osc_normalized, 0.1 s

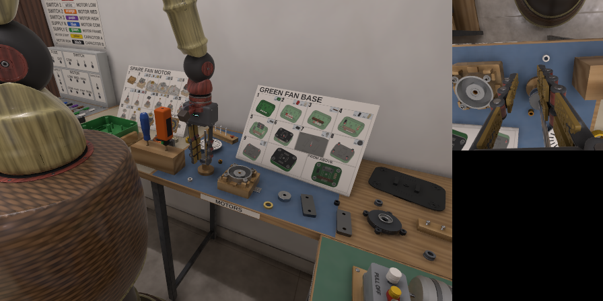R 352 -209 98, 0 -1 -100, 11 99 -1, 32. Base. Camera -242 -489 484, 83 28 -48, 33 -94 3

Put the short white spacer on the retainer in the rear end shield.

[-0.021, 0.071, -0.064, 0.000, 0.000, 0.000, 0.52, 0.000, 0.000, 0.000]
